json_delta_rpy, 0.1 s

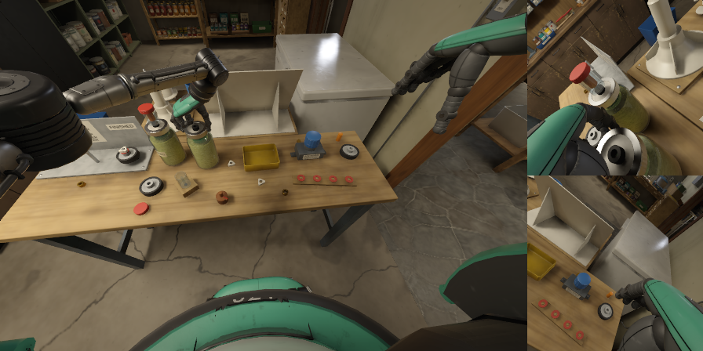R 375 -313 380, 0 0 -100, 100 0 0, 96, tips 15 -12 123, 21 106 124, 4 106 125, -13 107 122, -28 104 102. L 618 167 173, 0 0 -100, -16 -99 0, 68, tips 16 -5 124, 23 -87 125, 6 -88 125, -10 -43 56, -22 -42 51. Base. Camera 118 -8 556, 59 -7 -81, -10 -99 1

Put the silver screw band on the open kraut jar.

{"left": {"rotation": {"roll": -0.5, "pitch": 0.1, "yaw": -9.1}, "grip": 0.55}}
